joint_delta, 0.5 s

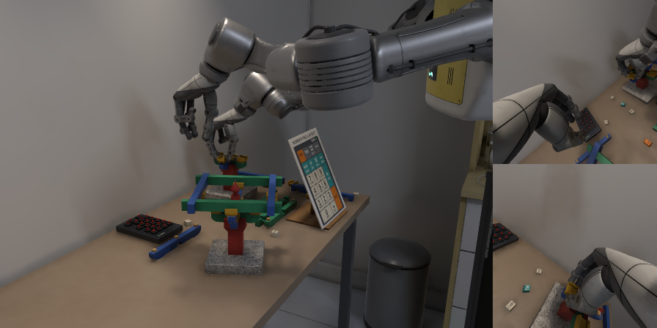R joints 39 43 -53 111 19 -94 88, 642 -226 916, 1 0 -100, 89 -45 1, 19, tips 15 31 134, 25 67 135, 7 67 135, -11 47 60. L joints 69 43 -68 108 53 -64 49, 675 29 1043, -1 0 -100, -82 57 0, 25, tips 15 -30 134, 26 -71 136, 7 -72 136, -11 -43 71. Torso joints 791. Base. Camera 540 1076 1288, 2 -96 -29, -100 -2 0

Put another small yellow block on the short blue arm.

R495499498496494507501485t498514496i500493498m500493497r500500500 L500500500500500500500501t500501500m500500500r500500500 B500500500
